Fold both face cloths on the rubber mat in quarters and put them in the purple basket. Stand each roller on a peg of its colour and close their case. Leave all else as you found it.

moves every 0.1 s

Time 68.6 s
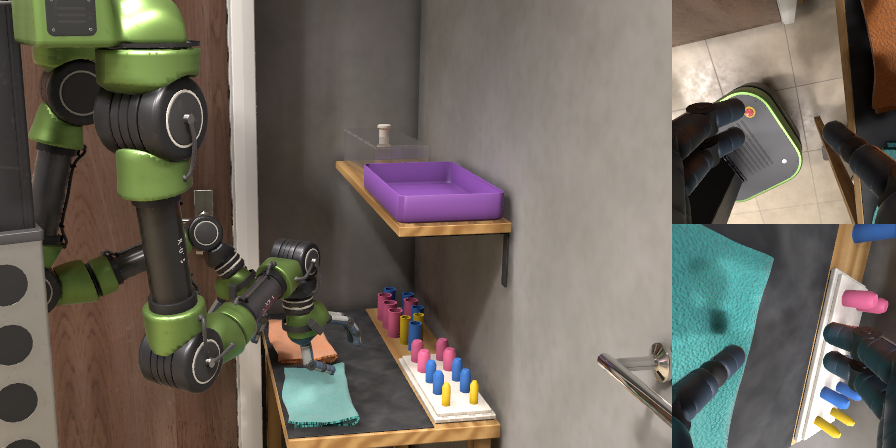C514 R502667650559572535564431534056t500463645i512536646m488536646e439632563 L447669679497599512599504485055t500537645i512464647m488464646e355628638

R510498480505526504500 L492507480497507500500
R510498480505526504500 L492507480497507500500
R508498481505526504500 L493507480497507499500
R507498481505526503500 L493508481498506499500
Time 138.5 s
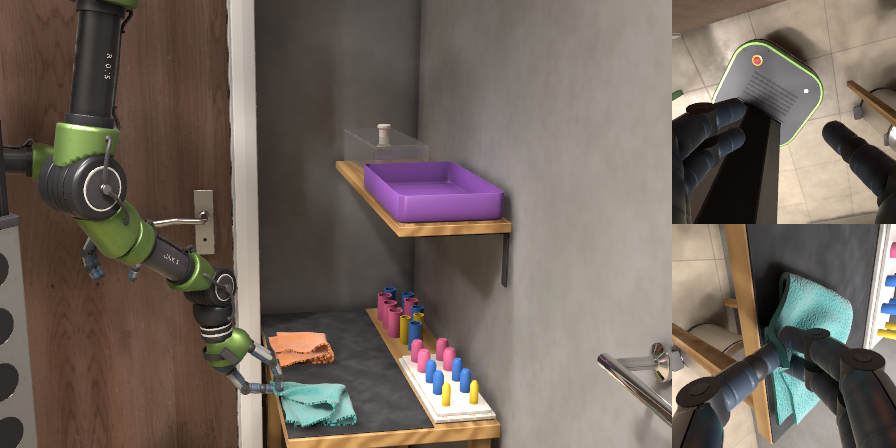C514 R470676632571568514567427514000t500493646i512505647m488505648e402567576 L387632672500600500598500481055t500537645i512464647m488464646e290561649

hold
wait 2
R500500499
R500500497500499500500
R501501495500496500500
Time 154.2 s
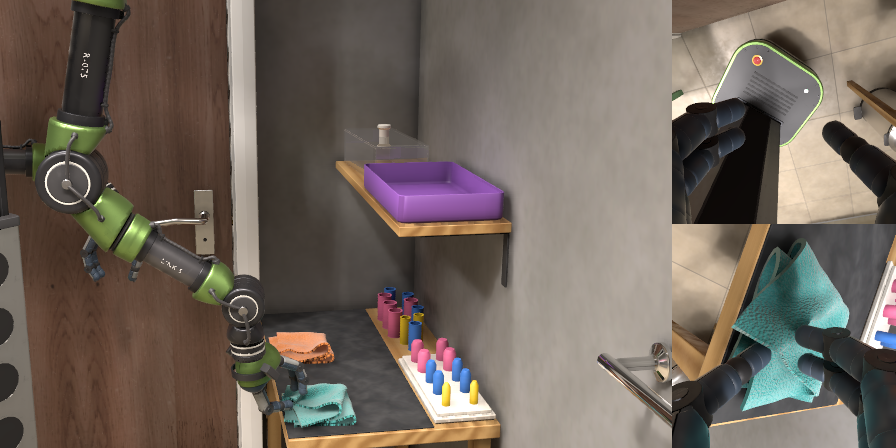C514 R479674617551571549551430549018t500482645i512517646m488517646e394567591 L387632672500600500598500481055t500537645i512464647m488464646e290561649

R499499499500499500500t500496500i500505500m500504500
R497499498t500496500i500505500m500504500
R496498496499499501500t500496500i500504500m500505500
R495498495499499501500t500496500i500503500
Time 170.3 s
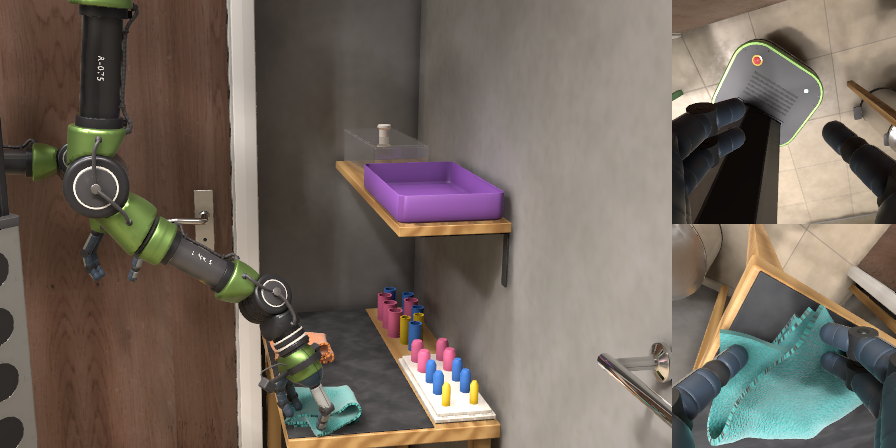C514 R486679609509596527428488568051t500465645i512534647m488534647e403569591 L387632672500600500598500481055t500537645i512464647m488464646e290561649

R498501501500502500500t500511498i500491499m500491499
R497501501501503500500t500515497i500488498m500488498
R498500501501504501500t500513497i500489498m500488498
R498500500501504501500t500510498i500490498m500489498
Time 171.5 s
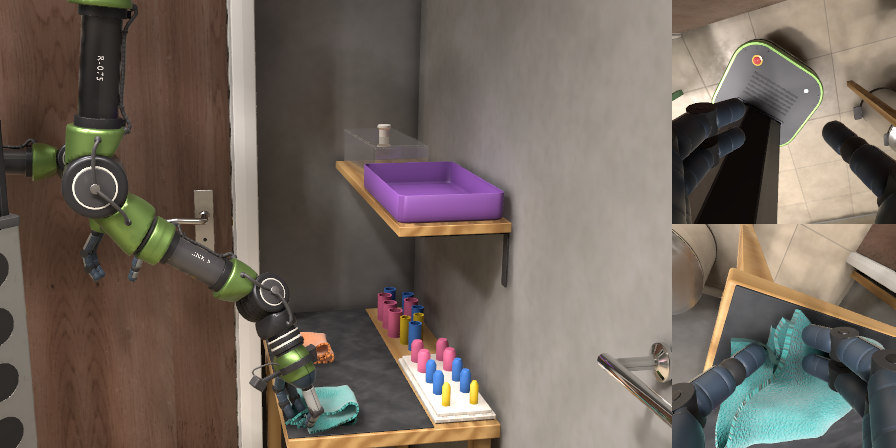C514 R484679609511595529439484578026t500478645i512521646m488520646e402569590 L387632672500600500598500481055t500537645i512464647m488464646e290561649

R497500501501507501500t500510497i500492498m500493499
R497500501500508500500t500514496i500490497m500491498
R497500500500509500500i500492498m500492498
R497499500500510500500t500507498i500493499m500492498
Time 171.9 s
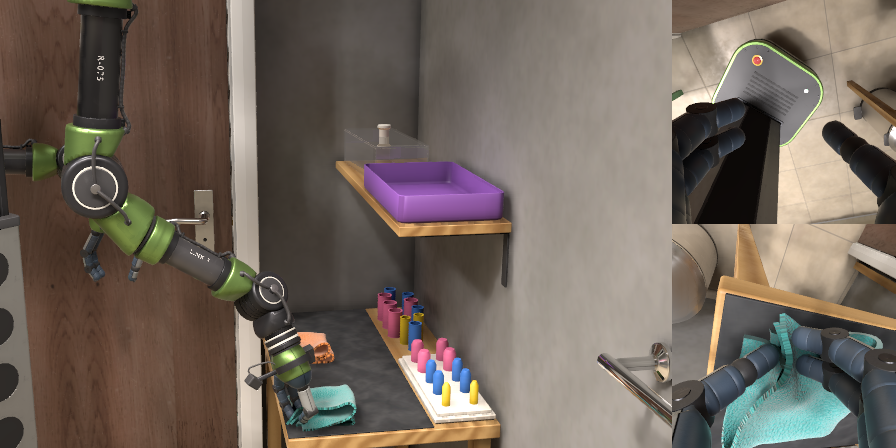C514 R483679610513595528447483583008t500489642i512513644m488515645e402569590 L387632672500600500598500481055t500537645i512464647m488464646e290561649

R497499500500510500500t500506499i500494499m500492498
R498500500500507500500
R499500500i500495499m500492498
Rt500504499i500497499m500493498
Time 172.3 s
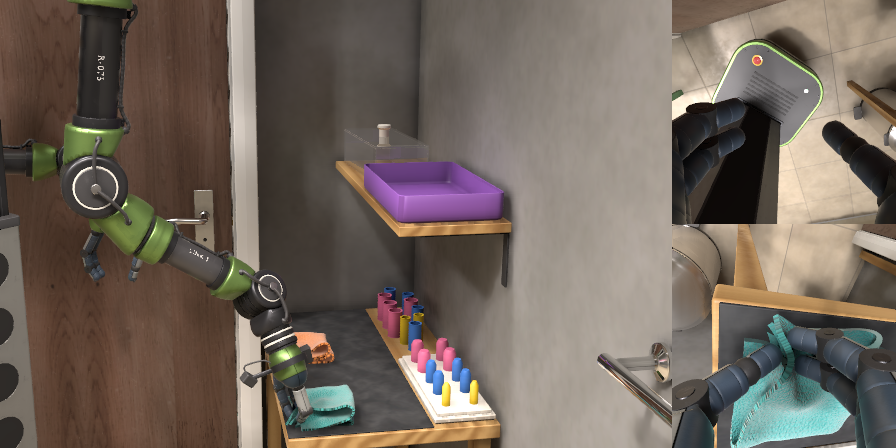C514 R482679610515595527454483587005t500490642i512511645m488514645e402569589 L387632672500600500598500481055t500537645i512464647m488464646e290561649

Rt500502500i500498500m500495499
Rt500500501i500500501m500497499
Rt500499501i500501501m500497500
R500500500502501501500t500499501m500498500
R500500500504501502500t500497501i500502500m500499500
R500500500507502503500t500495501i500505501m500503500
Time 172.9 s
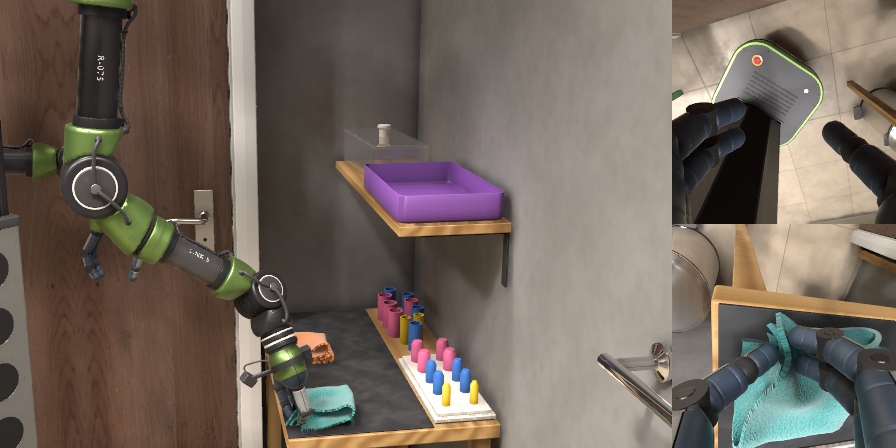C514 R482679610515595528455481587008t500487644i512512646m488514646e402569589 L387632672500600500598500481055t500537645i512464647m488464646e290561649

R500500500511502505500t500495501i500505501
R500498500513504506500t500493501i500506501m500506501
R500495501512507507500t500493501m500506501
R501491502507510507500t500492500i500505500m500507500
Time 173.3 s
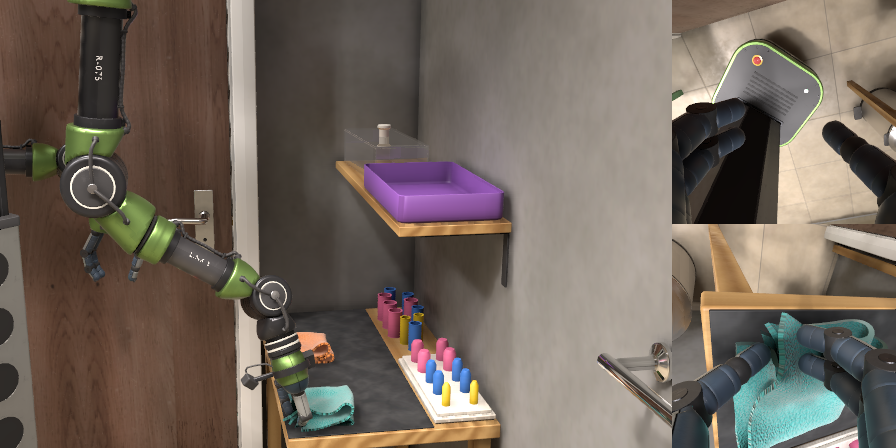C514 R482679610510591540461466586020t500481645i512518647m488519647e402569591 L387632672500600500598500481055t500537645i512464647m488464646e290561649

R502487503500512507500t500493500m500504500
R503485504494513506500t500495500i500504500m500503500
R503484505489512505500t500499500
R503484505486511503500i500503500m500502500
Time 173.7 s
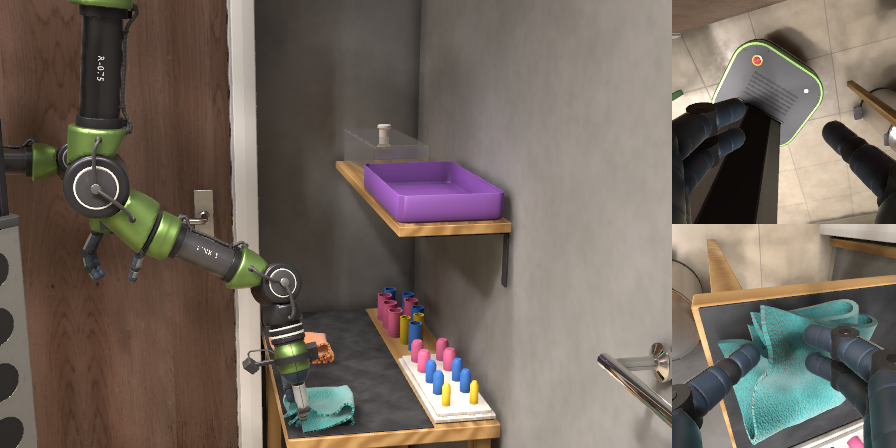C514 R483674611509593535476467592031t500474645i512523647m488523647e403569591 L387632672500600500598500481055t500537645i512464647m488464646e290561649

R503485505486510501500
R503488504488508500500m500502500
R502492502491505499500m500501500
R501496501494503500500
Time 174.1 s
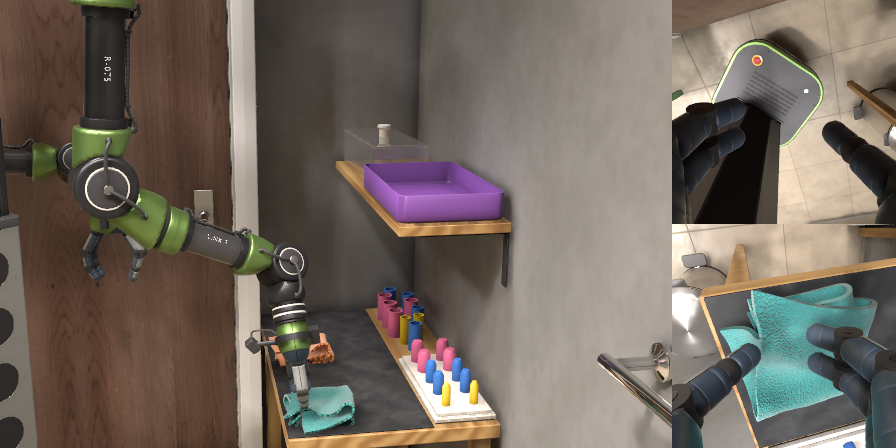C514 R484670613511597520486482597033t500474645i512524647m488525647e406569590 L387632672500600500598500481055t500537645i512464647m488464646e290561649

R500498500
hold
hold
hold
R500499500500498500500
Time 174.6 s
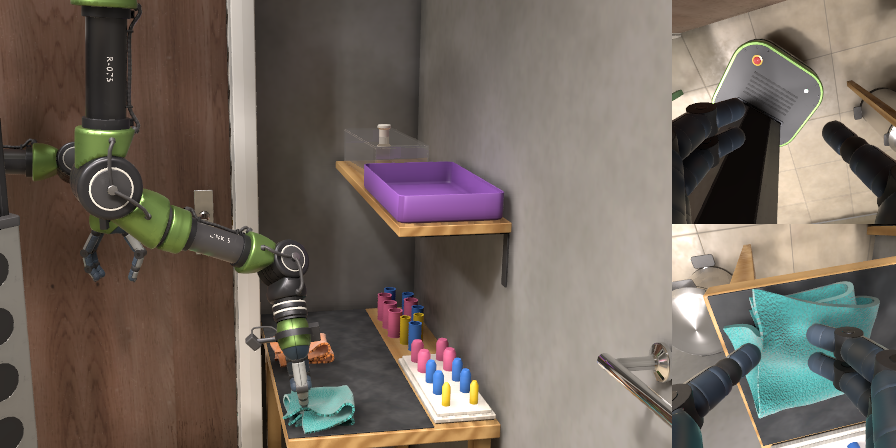C514 R484669613511598517487484598033t500474645i512524647m488525647e407570590 L387632672500600500598500481055t500537645i512464647m488464646e290561649

R501498501499496500500t500499500i500501500m500501500
R503497502498491499500
R506495503497487499500t500498500i500502500m500502500
R508494504496483499500
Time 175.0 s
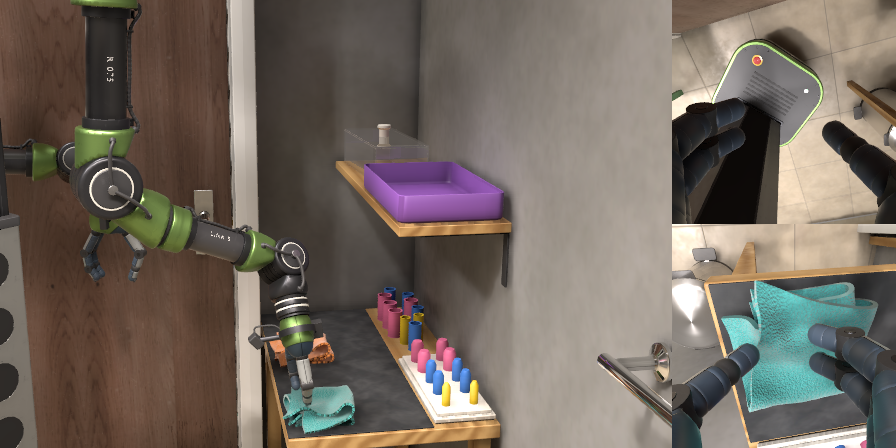C514 R485668613510598516477487596035t500473645i512526647m488526647e407570590 L387632672500600500598500481055t500537645i512464647m488464646e290561649

R509494505496481499500t500498500i500502500m500502500
R510495505496480499500
R510495505496479500500t500498500i500502500m500502500
R510496505495479500500m500501500
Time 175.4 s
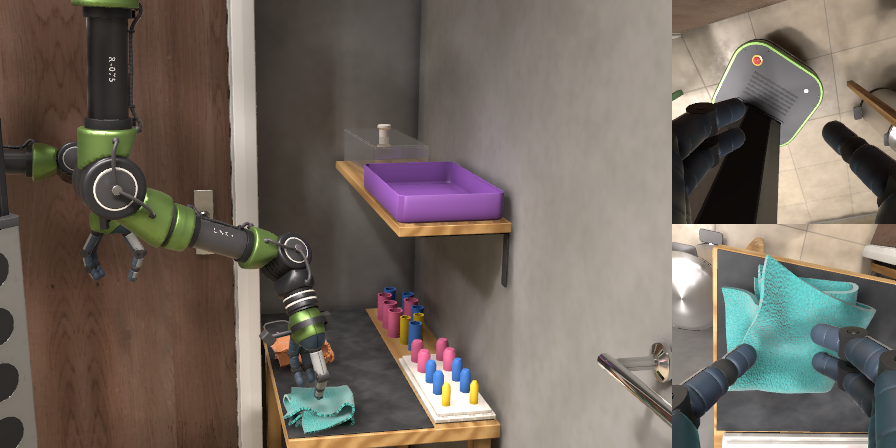C514 R489667615507599513454491588039t500471646i512528647m488528647e408570590 L387632672500600500598500481055t500537645i512464647m488464646e290561649

R510496505495478501500m500501500
R509497505496478501500t500499500i500501500m500501500
R510497505497478501500t500499500i500501500m500502500
R510498505497479501500t500499500i500501500
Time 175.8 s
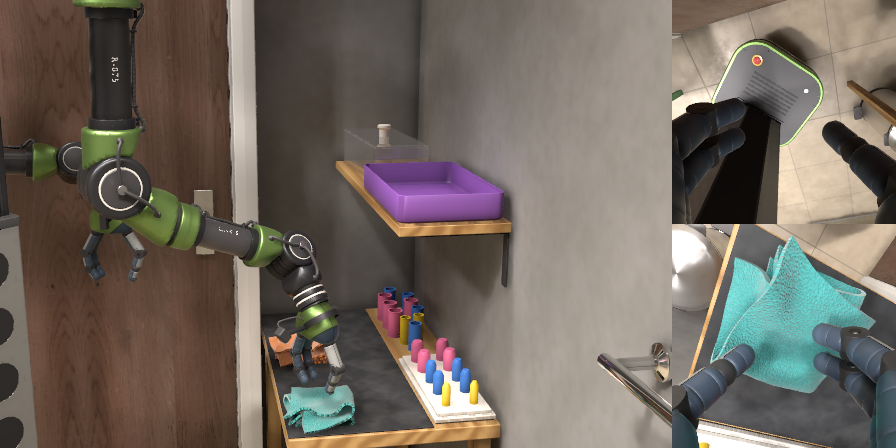C514 R492666617503600509433495574041t500470646i512529647m488529647e410570591 L387632672500600500598500481055t500537645i512464647m488464646e290561649

R510499505497479502500t500498500i500502500
R510499505497479502500
R509500505498479503500i500502500m500501500
R510500505498479503500
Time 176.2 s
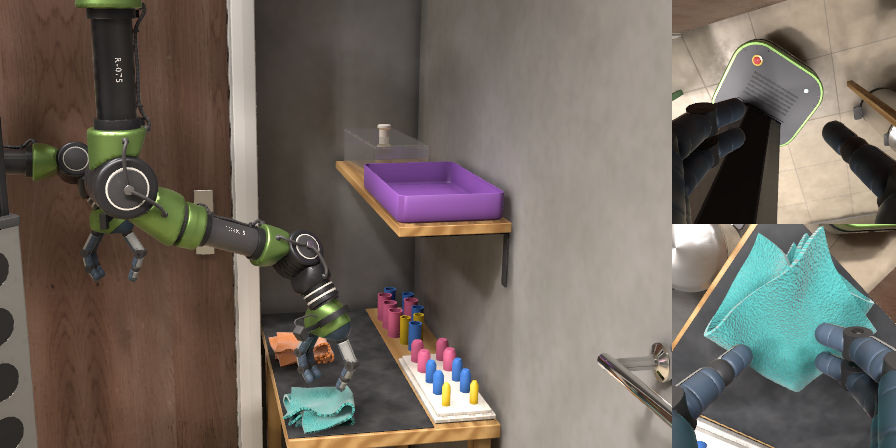C514 R495666619497600506417494555044t500468646i512531647m488530647e412570592 L388632672500600500598500481055t500537645i512464647m488464646e290561649

R510501506499478503500t500499500m500502500
R510503506499478504500i500501500
R509504506499479505500t500498500i500501500
R510504506499479505500i500501500m500501500
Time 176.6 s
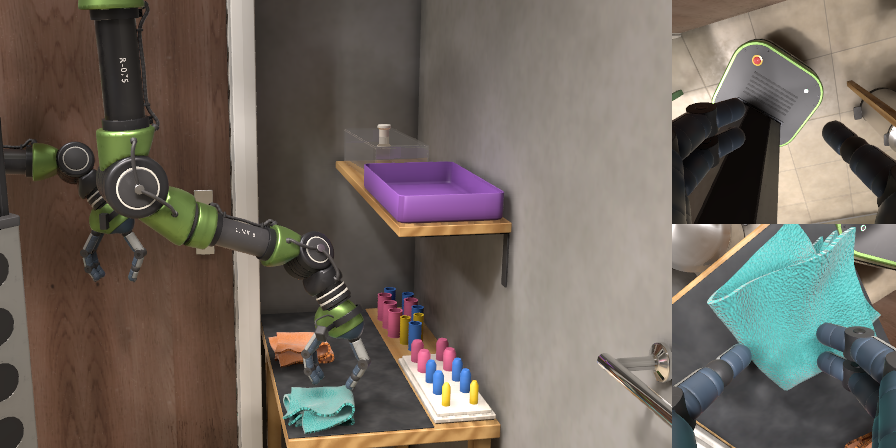C514 R499667621491600503406490532047t500467646i512531647m488532647e416570594 L387632672500600500598500481055t500537645i512464647m488464646e290561649

R510506505500479505500i500502500m500501500
R510507506500479506500m500501500
R510508506501480506500t500499500m500501500
R509507505501481506500m500501500
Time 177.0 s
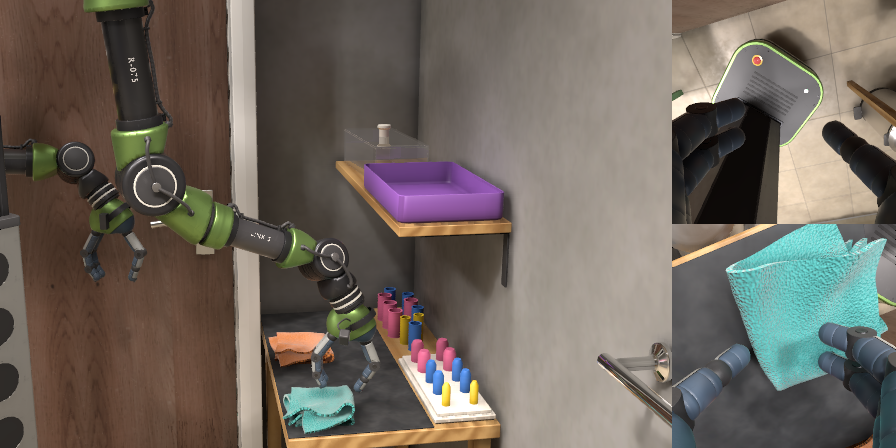C514 R502670623483599500402483508049t500466645i512533647m488532647e423570596 L388632672500600500598500481055t500537645i512464647m488464646e290561649

R508506504501483505500
R506504503501487504500
R504503502501492503500
R501502501501496502500
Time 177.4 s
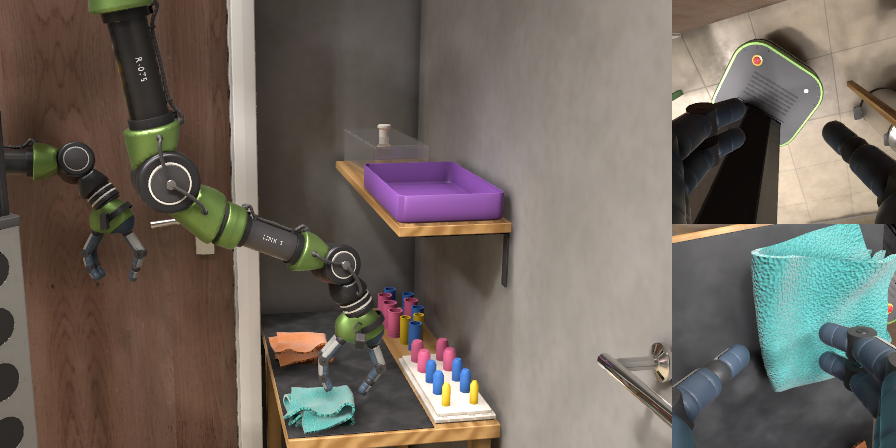C514 R504671624479598498403479494050t500466645i512533647m488533647e429569598 L388632672500600500598500481055t500537645i512464647m488464646e290561649

hold
hold
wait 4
R498499500
hold
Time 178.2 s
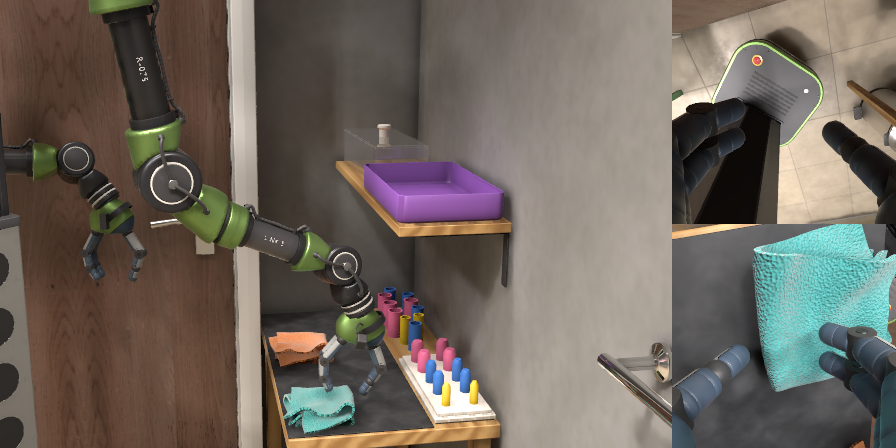C514 R504671624478598498403478493050t500466645i512533647m488533647e429569599 L388632672500600500598500481055t500537645i512464647m488464646e290561649

hold
hold
R500501499
R500503499
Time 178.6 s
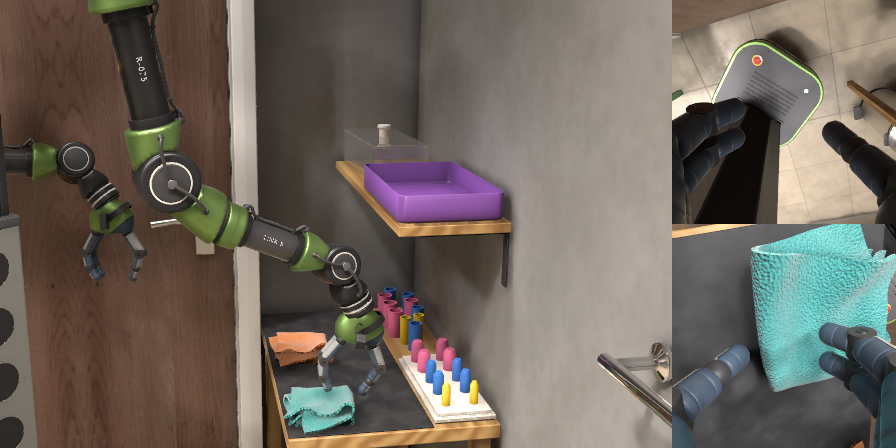C514 R504672624478598498403478493050t500466645i512533647m488533647e429569598 L388632672500600500598500481055t500537645i512464647m488464646e290561649

R500507499
R499510499
R499512499
R499513499
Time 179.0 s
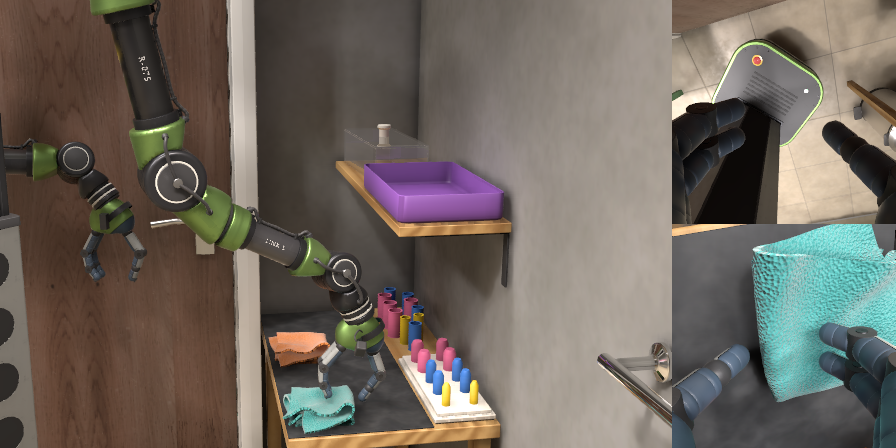C514 R504675624478598498403478493050t500466645i512533647m488533647e431569599 L388632672500600500598500481055t500537645i512464647m488464646e290561649

R499512499
R500510500
R499507500
R500504500t500501500i500499500m500499500
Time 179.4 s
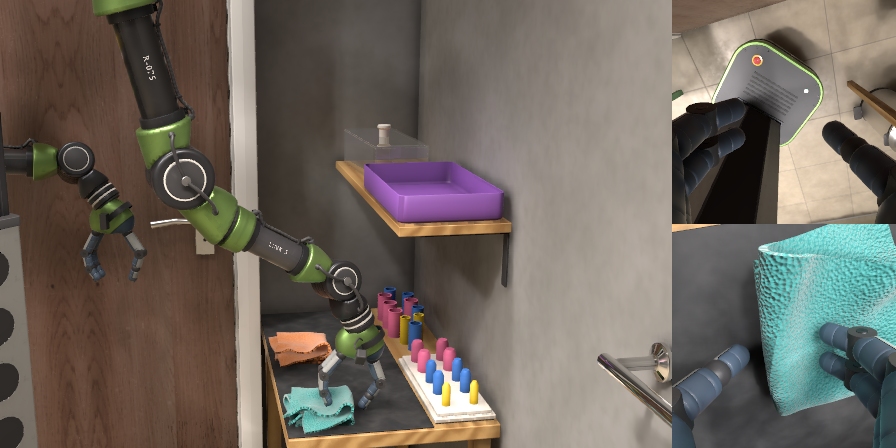C514 R504679624478598498403478493050t500466645i512533647m488533647e434568600 L388632672500600500598500481055t500537645i512464647m488464646e290561649

R499502499t500504499i500496499m500496499
R498501499500500500500t500503500i500497500m500497500
R497500499500500501500t500504499i500496499m500496499
R497500499500500502500t500502500i500497500m500497500
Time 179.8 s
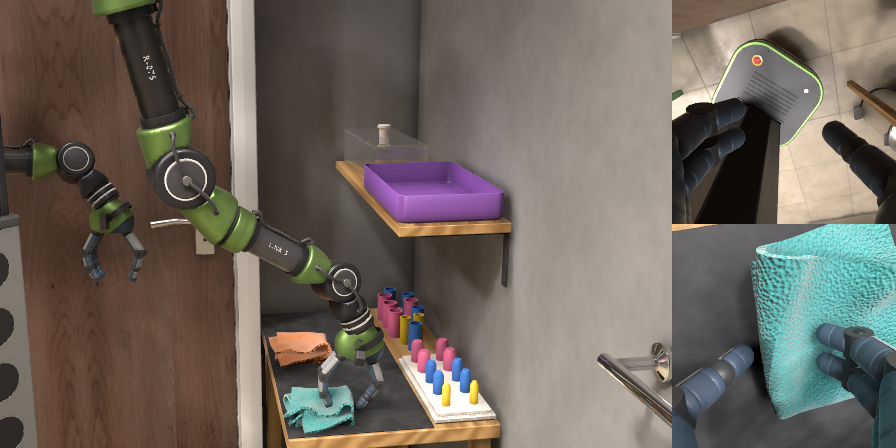C514 R503679624477597498403477493043t500470645i512530646m488530646e435568600 L388632672500600500598500481055t500537645i512464647m488464646e290561649

R497500499500500502500t500502500
R497500499500500502500t500506499i500495499m500495499
R497500499500500503500t500500501i500499500m500499500
R497500499499500503500t500504500i500496500m500496500
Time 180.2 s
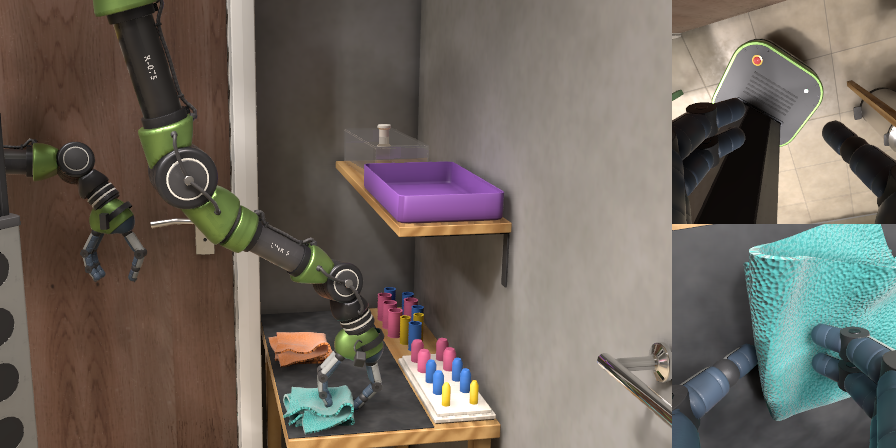C514 R503679624474597498404474493037t500473645i512527646m488527646e435568601 L388632672500600500598500481055t500537645i512464647m488464646e290561649

R497500500499500503500t500501501i500498501m500498501
R497500500500500503500t500504499i500498500m500498500
R497499500500500503500t500509498i500493499m500494499
R497499499500500503500t500514495i500489497m500490497
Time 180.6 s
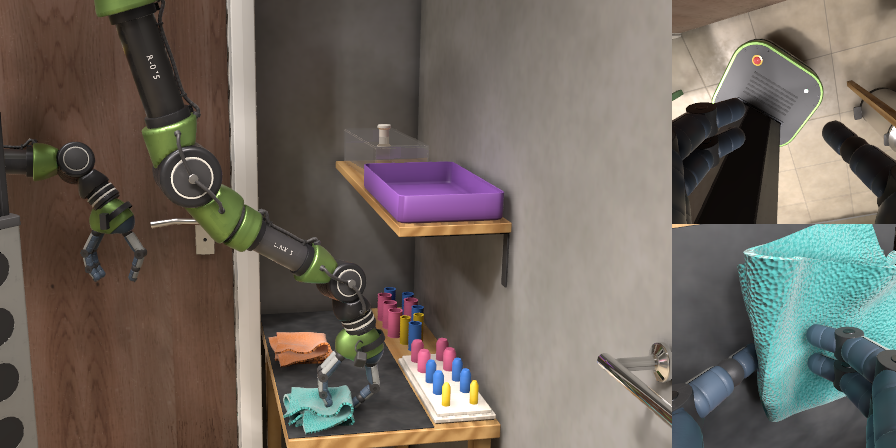C514 R502679624471596498405471493027t500479644i512523646m488523646e437567601 L388632672500600500598500481055t500537645i512464647m488464646e290561649

R497500499500500504500t500513496m500490497
R497500499500500504500t500509497i500492498m500491498
R497500499500500505500t500505499i500494499m500494499
R497500499499500504500t500504500i500494499m500494499
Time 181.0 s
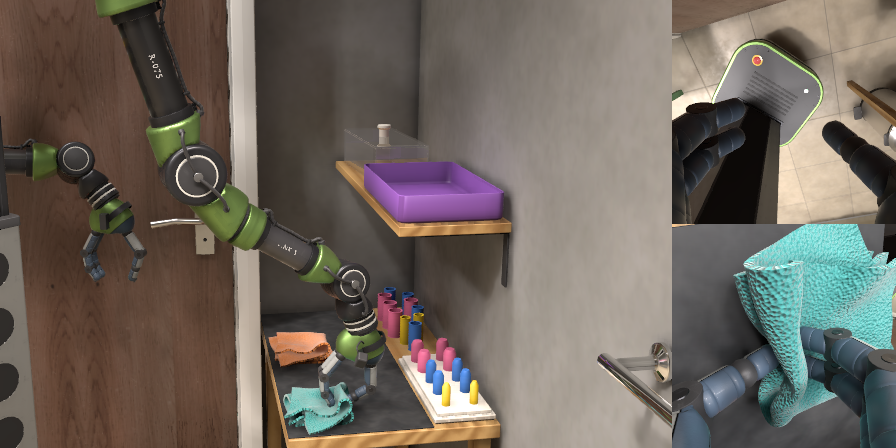C514 R501679623466594498406466493009t500489641i512515644m488516644e439567602 L388632672500600500598500481055t500537645i512464647m488464646e290561649

R497500499499500504500t500504500m500494499
R497500500500500503500t500505499i500495499m500494499
R497500500500500502500i500494499m500493499
R496500499t500505499
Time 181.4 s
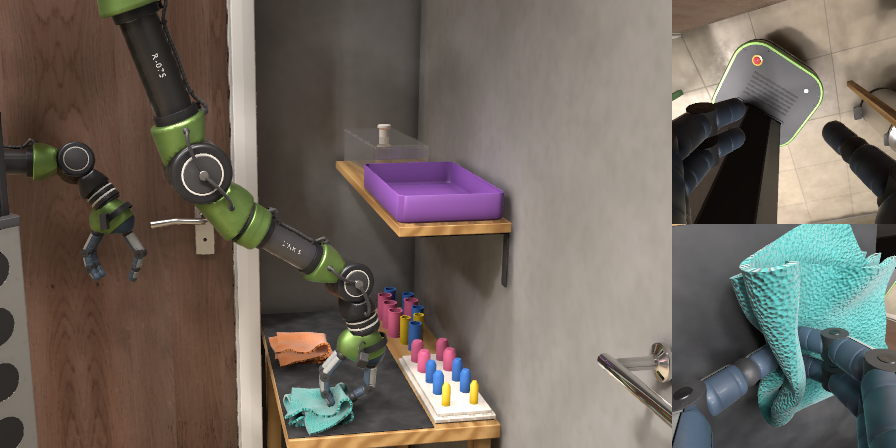C514 R500679623463593497407463493007t500490642i512514645m488515645e441566602 L388632672500600500598500481055t500537645i512464647m488464646e290561649

Rm500493498
R497500499t500506498i500494498
Rt500506498m500493498
Rt500505499i500495499m500494498
Rt500504500m500495499
Rt500503500i500496499
Rt500507498i500493498m500492498
Rt500508497i500492497m500491497
R497500500
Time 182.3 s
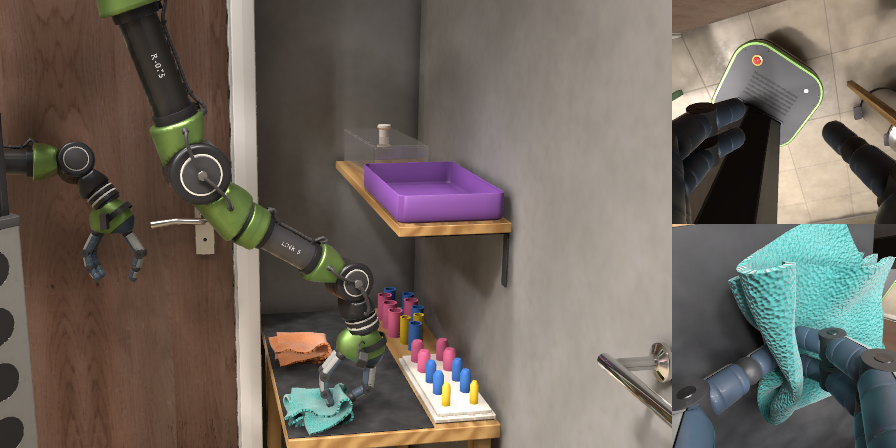C514 R500679623463593497407463493006t500490643i512513645m488514646e441566602 L388632672500600500598500481055t500537645i512464647m488464646e290561649

R497499499t500508497i500491497
hold
Rm500491497
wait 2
R498500500t500509497
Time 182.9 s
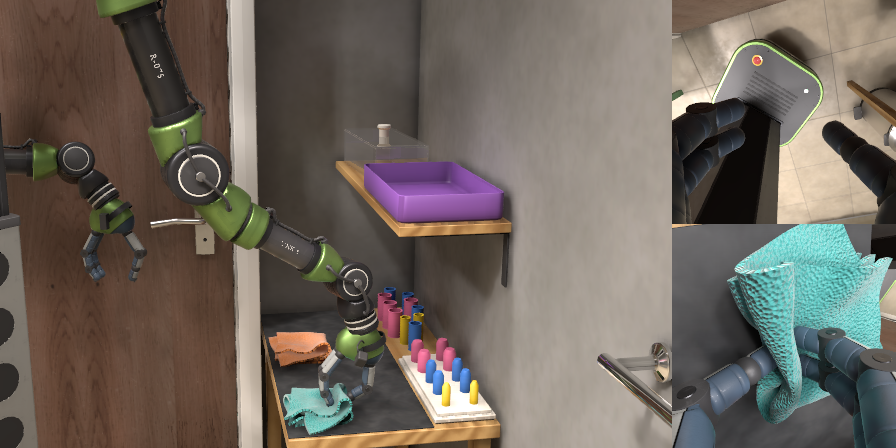C514 R500678623463593497407463493006t500490643i512513646m488513646e440566602 L388632672500600500598500481055t500537645i512464647m488464646e290561649

R497498500
R497496500500500499500
R497493499500500498500
R497490499500500497500i500491497
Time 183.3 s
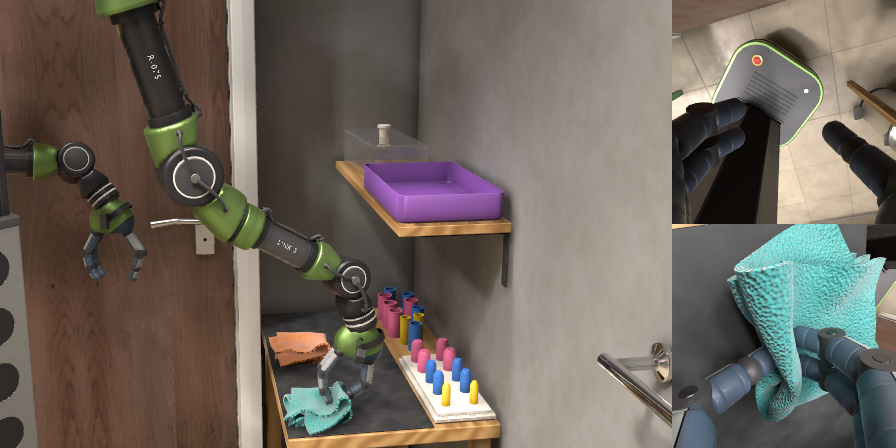C514 R499677623464593497407464493005t500490643i512513646m488513646e438567601 L388632672500600500598500481055t500537645i512464647m488464646e290561649

R497487499500500497500m500490497
R497485500500501496500
R497484499501501496500t500509496
R497484499501501496500i500490497
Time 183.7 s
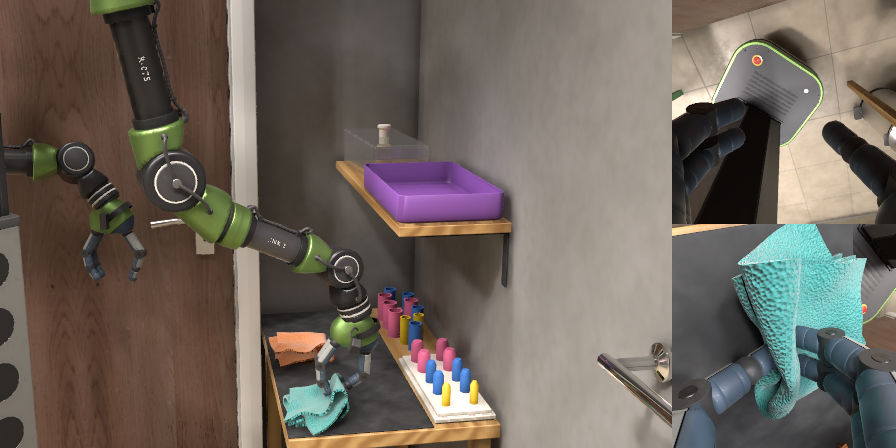C514 R499672623468595497405468494005t500490643i512513646m488513646e431569599 L388632672500600500598500481055t500537645i512464647m488464646e290561649

R497484499500500496500t500510496
R497485500500500496500
R498486500500500496500m500490496
R498489499
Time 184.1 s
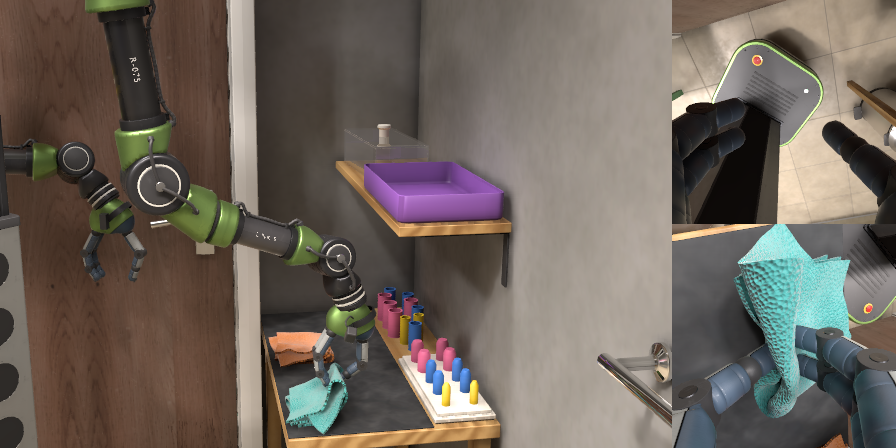C514 R498667623473596498404473494005t500490644i512512646m488512646e425570597 L388632672500600500598500481055t500537645i512464647m488464646e290561649

R498492499500501498500
R499495499
hold
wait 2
R499499500
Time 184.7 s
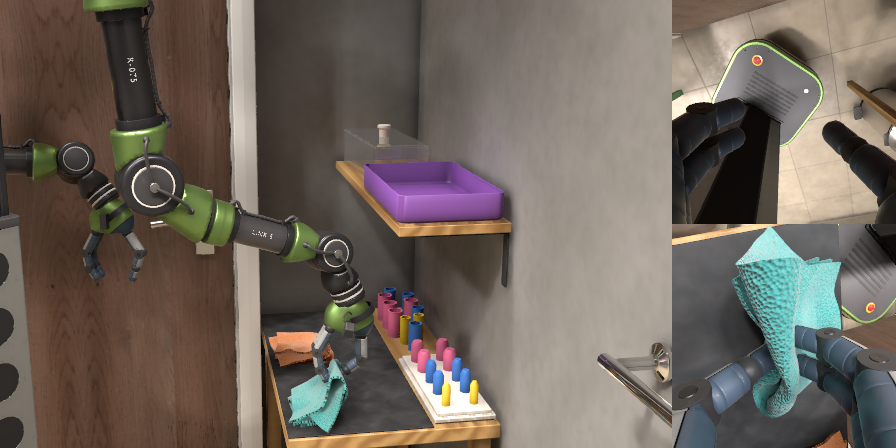C514 R498666623474597498404474495005t500490644i512512646m488512646e423570596 L388632672500600500598500481055t500537645i512464647m488464646e290561649

hold
R500501500
R500503500500500501500
R502506500500499502500
R503509500500499503500
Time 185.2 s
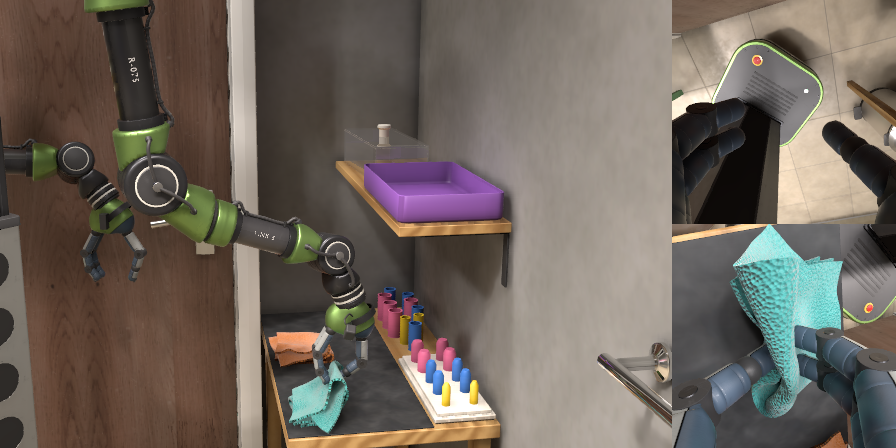C514 R498667623473596498404472494005t500490644i512512646m488512646e424570597 L387632672500600500598500481055t500537645i512464647m488464646e290561649

R504512500500499503500
R503514500500500504500
R504514500500500504500
R504514500500500504500i500490496
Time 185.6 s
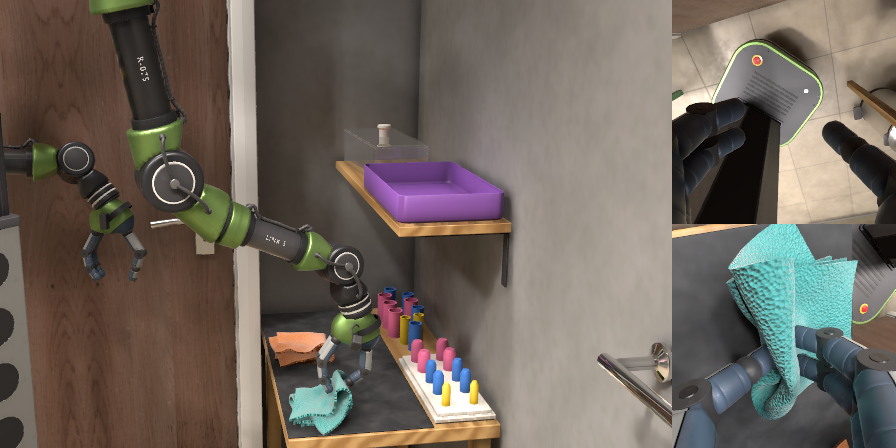C514 R500672623468595497405468494005t500490644i512512646m488512646e430569599 L388632672500600500598500481055t500537645i512464647m488464646e290561649

R504514500500499503500
R504514500500499503500
R503513500500499503500
R503511500500500503500
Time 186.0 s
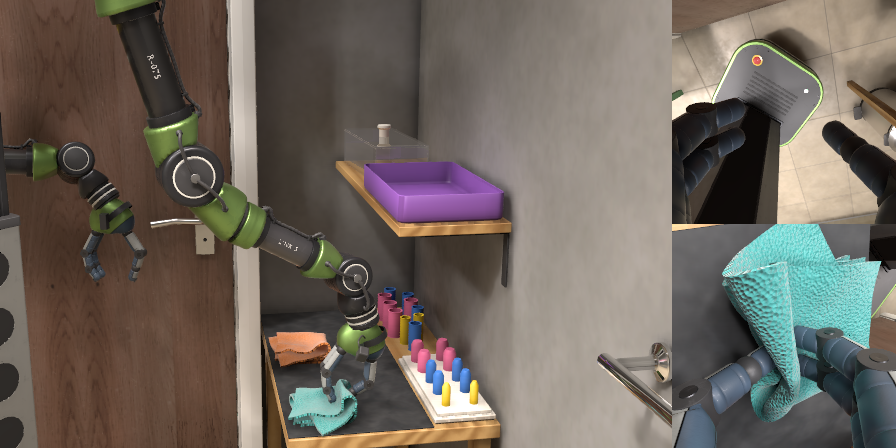C514 R501677623464593497407464493005t500490644i512512646m488512646e438567601 L388632672500600500598500481055t500537645i512464647m488464646e290561649

R502508500500500502500
R500505500500500502500i500491496
Rt500506498i500494498m500494498
Rt500497501i500501500m500500499
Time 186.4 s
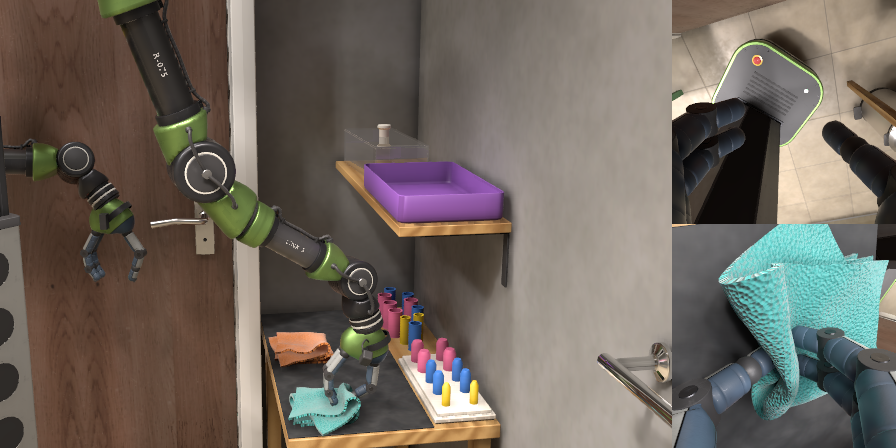C514 R502678624462593497408462493005t500490644i512513646m488513646e443566603 L387632672500600500598500481055t500537645i512464647m488464646e290561649

R499502499t500493501i500503500m500504500
R501502500t500490501i500506500m500506500
R502501500t500492501i500506501m500506501
R502501500500500499500t500491501i500508501m500508501
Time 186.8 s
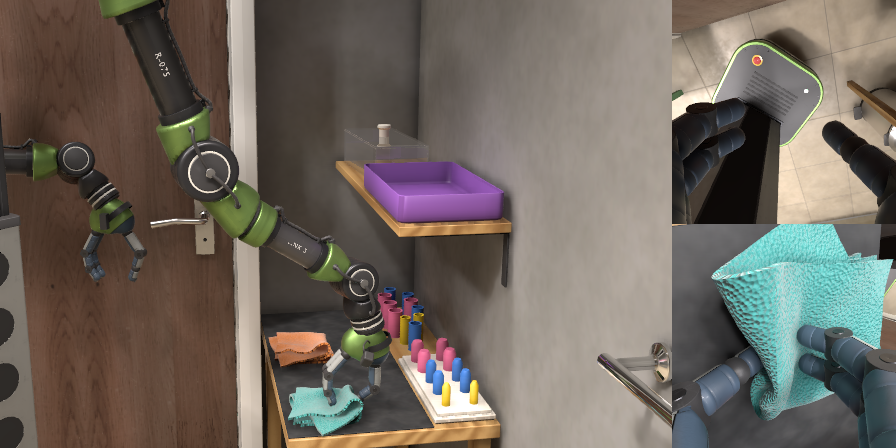C514 R502679624462593497408462493021t500480645i512519647m488518646e444565603 L388632672500600500598500481055t500537645i512464647m488464646e290561649

R502500499500500497500t500495500i500506500
R502499500501500495500t500497500i500507500m500508500
R501499500501500494500i500505500
R501499500501500494500t500497500i500506500m500507500
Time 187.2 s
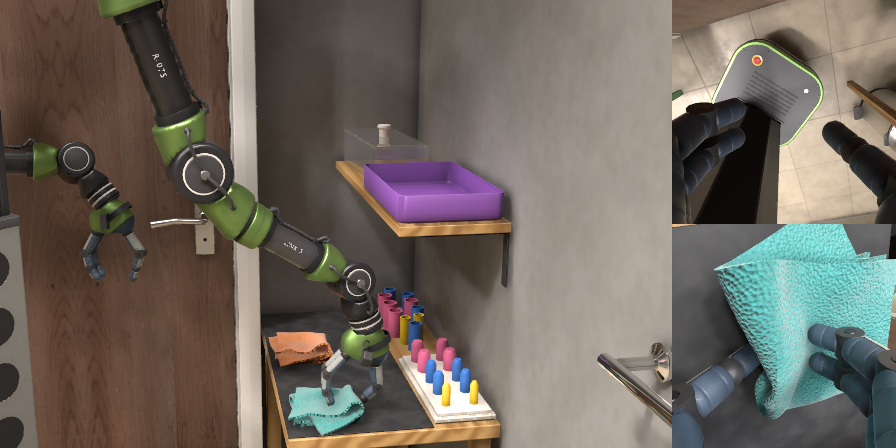C514 R503679624467594498406467493033t500476645i512526647m488526647e442566602 L388632672500600500598500481055t500537645i512464647m488464646e290561649

R502499500500500494500i500505500m500502500
R502499499500500495500t500496500i500506499m500501500
R502499500500500495500i500501500
R502498500501500496500t500496500i500501500m500502500
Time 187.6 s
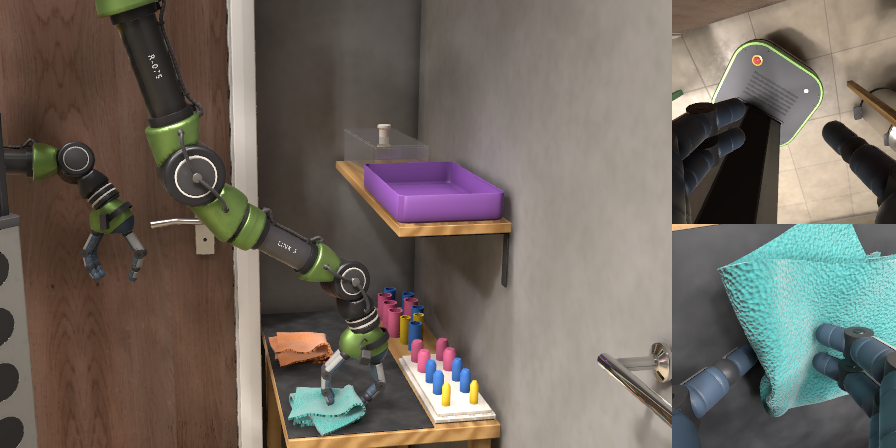C514 R505679624473596498404473493040t500472645i512530646m488528647e439567602 L388632672500600500598500481055t500537645i512464647m488464646e290561649

R502498500501500496500
R502499500500500497500t500496500i500502500m500504500
R503499500500500497500t500497500
R503499500500500497500t500495500i500504500m500504500
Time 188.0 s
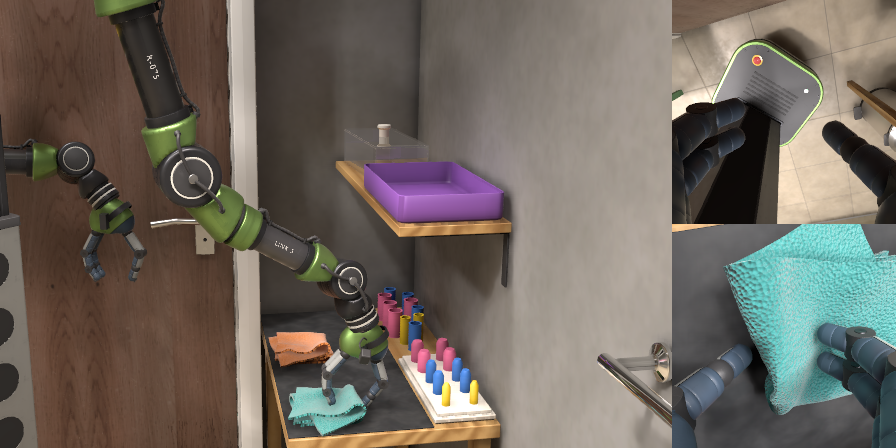C514 R506678624476597498403476493047t500467645i512532646m488532647e437567601 L388632672500600500598500481055t500537645i512464647m488464646e290561649

R503499500500500497500m500503500
R502499500500500497500
Rt500499500
R500499499
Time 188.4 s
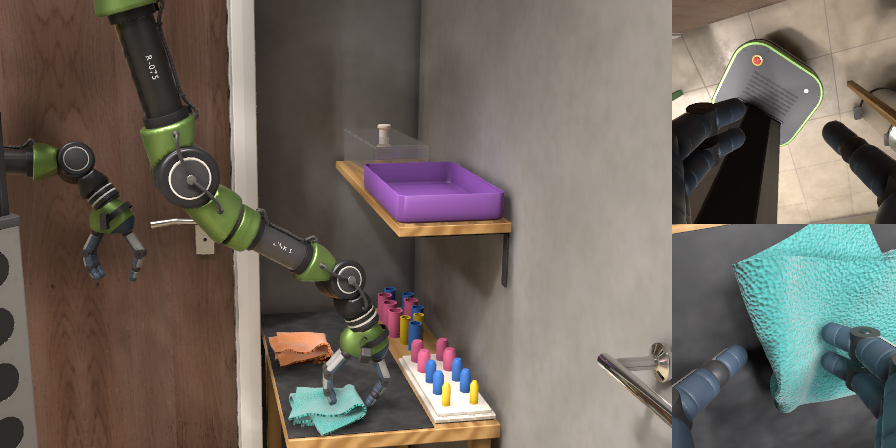C514 R506678624479598498403479493053t500464645i512535646m488534647e436567601 L388632672500600500598500481055t500537645i512464647m488464646e290561649

hold
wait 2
R499495500
R499489500500501499500
R499482500500502498500
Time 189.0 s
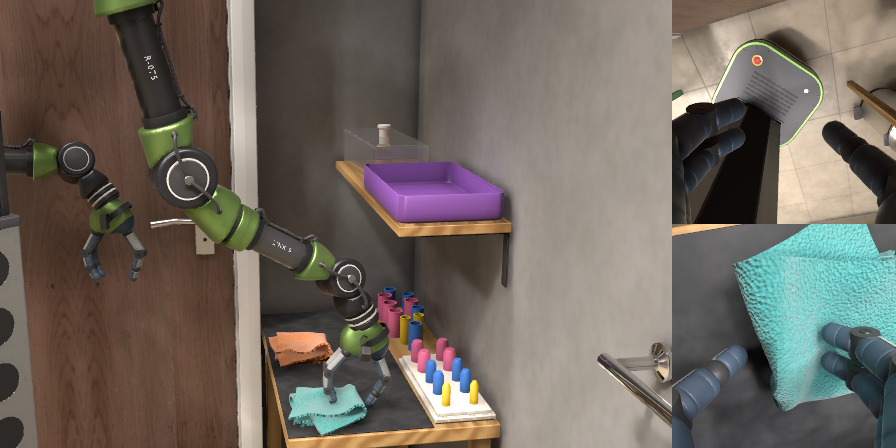C514 R507677624480598498402479493053t500464645i512535646m488534647e435568600 L388632672500600500598500481055t500537645i512464647m488464646e290561649

R498478499500504497500
R496477499499509496500
R492479499499514494500t500501500m500499500
R489484499498518494500i500499500
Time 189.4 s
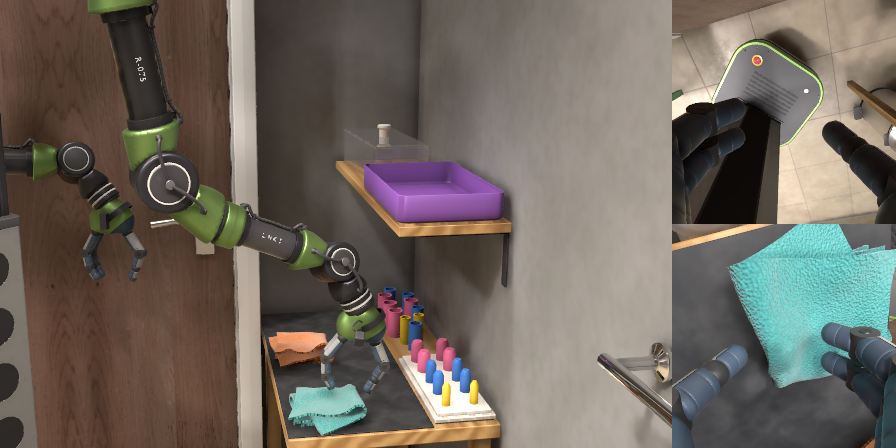C514 R506670624484599499401484502053t500464645i512535646m488534647e427569598 L388632672500600500598500481055t500537645i512464647m488464646e290561649

R487488499498520493500
R486492498498521494500t500504500i500497500m500497500
R484494498498521494500t500501500i500500501m500499500
R484495498498521495500i500499500
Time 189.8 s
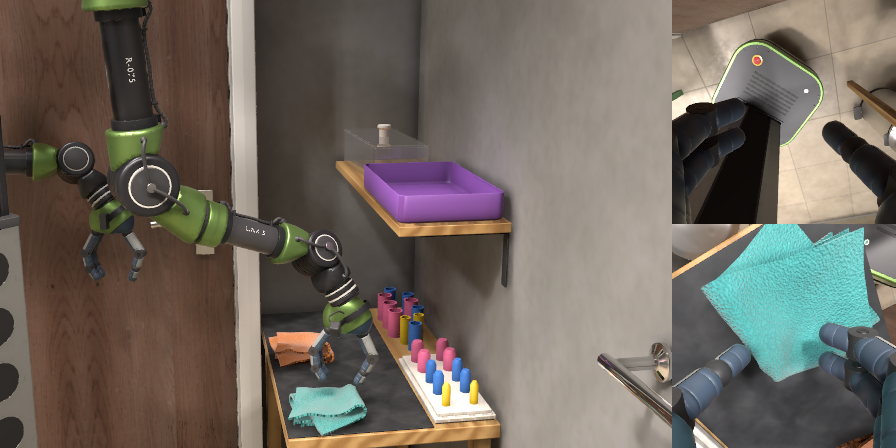C514 R501666624491600500404491526048t500467646i512533647m488532647e420570595 L388632672500600500598500481055t500537645i512464647m488464646e290561649

R484495498498521495500i500499500
R484497497499522495500
R485497497500522494500t500501500m500499500
R485499497500521495500i500499500
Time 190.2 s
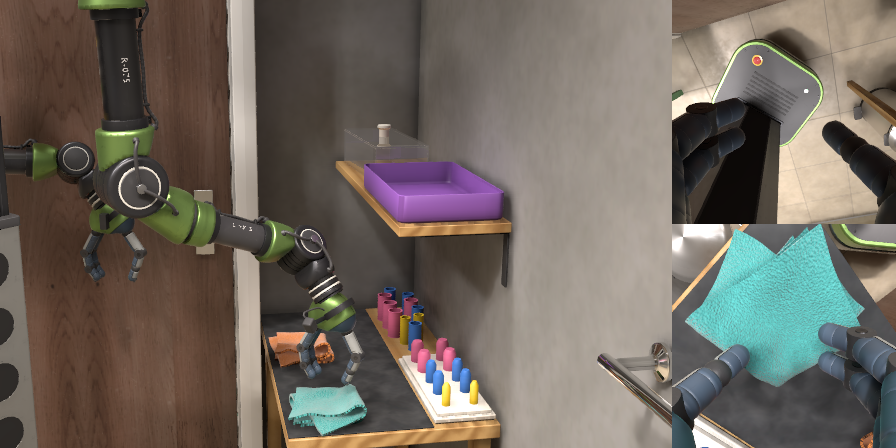C514 R496665623497600500413498550049t500466645i512533647m488532647e415570593 L388632672500600500598500481055t500537645i512464647m488464646e290561649

R485499497500521495500
R485500498501521496500t500504499i500496499m500497499
R484501497501522496500t500501500i500499500m500499500
R485501497502521496500t500504500i500497500m500497500
